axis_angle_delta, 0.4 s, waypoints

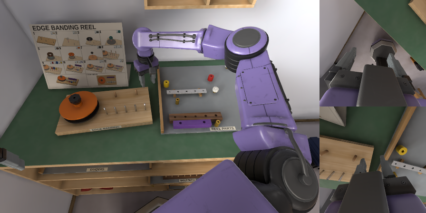R 600 -268 884, 0 0 -100, -1 -100 0, 43. L 428 277 950, 0 0 -100, 0 -100 0, 94. Base. Head -31 52. Camera 114 -39 1382, 52 -32 -79, -52 -85 0

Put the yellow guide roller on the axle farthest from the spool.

right position: -0.5 -8.6 0.3; rotation: 0.00 0.01 1.00 29.4
left position: 0.0 0.0 0.0
base: 0.0 0.0 0.0
head: -0.1 0.0
